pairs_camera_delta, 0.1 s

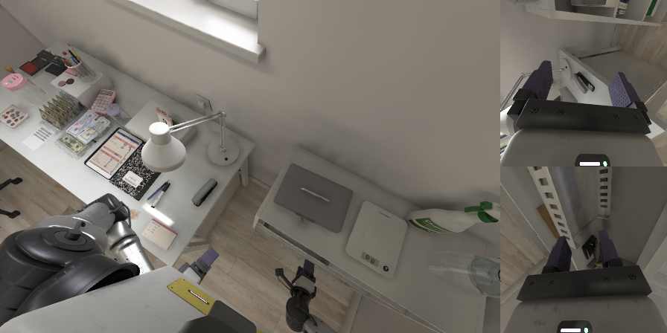R 223 408 739, 41 -41 81, 31 -78 -55, 47. L -141 320 626, 52 -38 76, -37 71 61, 94. Base. Camera 1633, 0 -36 -93

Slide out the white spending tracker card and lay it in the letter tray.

R: position x=-12 y=+13 z=-22 rotation rx=+2.0 ry=+0.9 rz=-0.4 | L: position x=+0 y=+0 z=+0 | base forward=+0 left=+0 turn_left=+0.0
